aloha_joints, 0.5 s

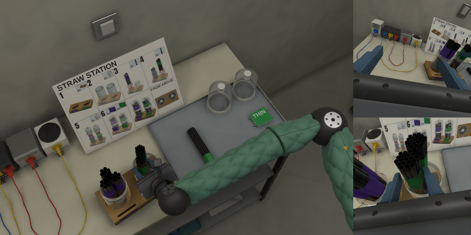R joints 98 26 -95 109 -141 83 89, 849 48 180, 84 -1 -54, -1 -100 0, 43. L joints 36 97 -36 139 10 -34 -88, 656 419 244, 97 -19 -12, -18 -98 8, 110. Torso joints 463. Base. Camera 379 234 1407, 39 -27 -88, -59 -81 -2
[0.624, 1.696, -0.621, 2.431, 0.175, -0.587, -1.537, 1.00, 1.714, 0.449, -1.650, 1.905, -2.465, 1.447, 1.561, 0.39, 0.463, 0.000, 0.000, 0.000]

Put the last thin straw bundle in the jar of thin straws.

[0.625, 1.697, -0.621, 2.432, 0.175, -0.587, -1.535, 1.00, 1.722, 0.453, -1.640, 1.932, -2.455, 1.471, 1.567, 0.41, 0.463, 0.000, 0.000, 0.000]
